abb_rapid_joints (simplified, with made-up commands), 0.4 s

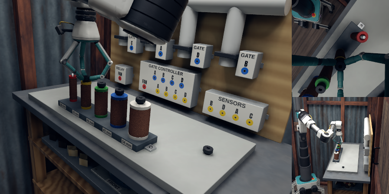R joints 41 61 -51 133 70 -100 81, 425 -267 971, 0 1 -100, 94 -33 0, 20, tips 0 -16 166, 15 8 167, -14 8 167. Torso joints 465. Base. Camera -221 -640 1196, 91 24 -32, 28 -96 7
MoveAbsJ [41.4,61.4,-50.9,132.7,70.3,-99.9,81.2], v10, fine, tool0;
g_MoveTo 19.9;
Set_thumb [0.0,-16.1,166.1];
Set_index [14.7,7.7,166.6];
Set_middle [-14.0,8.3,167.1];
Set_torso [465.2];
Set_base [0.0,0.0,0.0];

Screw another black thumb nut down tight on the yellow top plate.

MoveAbsJ [37.1,59.2,-45.8,132.6,68.7,-102.7,141.3], v60, fine, tool0;
g_MoveTo 5.0;
Set_thumb [0.0,-6.1,160.5];
Set_index [1.7,1.1,159.6];
Set_middle [-1.3,0.8,160.2];
Set_base [-0.1,0.1,0.0];
